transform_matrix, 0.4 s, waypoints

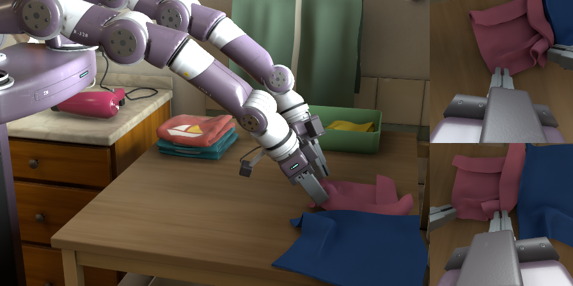R 726 -63 850, 53 23 -81, 36 -93 -3, 5. L 713 65 846, 48 -23 -84, -43 -90 0, 6. Base. Camera 850 -1221 1383, -26 90 -34, 96 28 -1
right matrix: 0.768 0.356 0.533 0.726 0.272 -0.934 0.231 -0.063 0.580 -0.032 -0.814 0.850; gripper: 0.005
left matrix: 0.763 -0.432 0.482 0.713 -0.364 -0.902 -0.233 0.065 0.535 0.002 -0.845 0.846; gripper: 0.006
base: 0.000 0.000 0.000

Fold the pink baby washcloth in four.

right matrix: 0.782 0.360 0.509 0.713 0.242 -0.928 0.284 -0.056 0.575 -0.098 -0.812 0.890; gripper: 0.007
left matrix: 0.774 -0.408 0.484 0.698 -0.347 -0.913 -0.215 0.082 0.530 -0.002 -0.848 0.886; gripper: 0.004
base: 0.000 0.000 0.001
